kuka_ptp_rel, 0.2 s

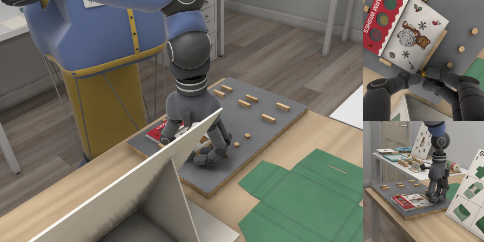R joints 116 24 -117 104 -68 19 123, 756 -67 29, 0 1 -100, 71 70 1, 3, tips 0 -15 158, 15 14 160, -15 8 159. Torso joints 501. Base. Camera 1294 -374 579, -72 37 -59, 50 86 -7

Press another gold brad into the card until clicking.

PTP_REL {A1 0.78, A2 0.22, A3 0.55, A4 0.17, A5 -0.73, A6 0.80, A7 -0.07}
GRIP(0.0)
